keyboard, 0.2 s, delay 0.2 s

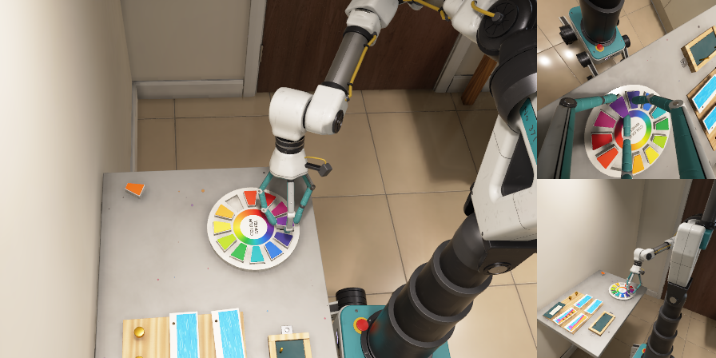R 149 1205 649, 6 92 -39, -83 -17 -53, 37, tips 0 -28 199, 16 9 198, -24 15 200. Base. Camera 1251, 8 84 53, 100 -9 0

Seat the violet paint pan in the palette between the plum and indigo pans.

> w1 x15
